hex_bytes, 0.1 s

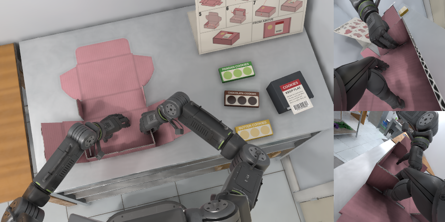R -58 1379 344, 1 100 -7, -98 0 -20, 0, tips 14 36 104, 18 45 105, 8 47 107, -11 38 103, -24 40 92. L -181 1389 342, 2 100 3, -79 3 -61, 81, tips 13 10 102, 18 -89 104, 4 -90 105, -10 -90 102, -24 -88 86. Base. Camera 1402, 0 96 29, 100 0 0

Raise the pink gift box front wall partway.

800800800800800800FFF8008008008008008008008008008008008008008008008008008008008008001A1800800800800800800800800800800800800800800800800800800
